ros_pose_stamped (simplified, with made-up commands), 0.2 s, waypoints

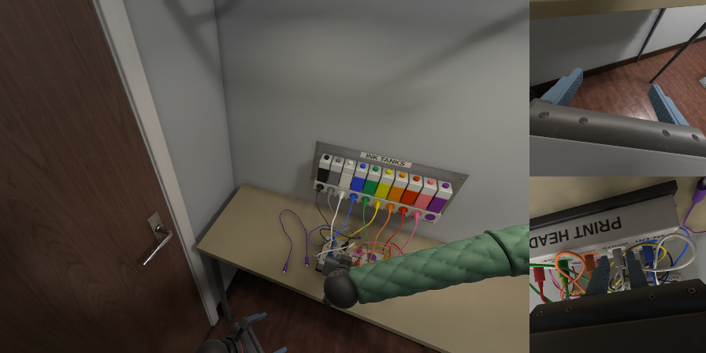R 608 -237 922, 76 -29 -58, 35 94 -1, 26. L 417 -6 814, 48 -72 -50, -83 -56 0, 100. Base. Camera 143 2 1672, 76 3 -65, 4 -100 0
right_pose: {position: {x: 0.6080, y: -0.2371, z: 0.9220}, orientation: {x: 0.158, y: 0.876, z: -0.084, w: 0.448}}
right_gripper: {position: 0.0261}
left_pose: {position: {x: 0.4174, y: -0.0062, z: 0.8136}, orientation: {x: 0.764, y: -0.407, z: 0.442, w: 0.236}}
left_gripper: {position: 0.1000}
base: {forward: 0.0000, left: 0.0000, turn_left: 0.000}

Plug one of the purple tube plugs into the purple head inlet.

right_pose: {position: {x: 0.5981, y: -0.2335, z: 0.9349}, orientation: {x: 0.160, y: 0.877, z: -0.085, w: 0.445}}
left_pose: {position: {x: 0.4173, y: -0.0062, z: 0.8132}, orientation: {x: 0.765, y: -0.404, z: 0.444, w: 0.234}}
base: {forward: -0.0001, left: 0.0000, turn_left: 0.000}
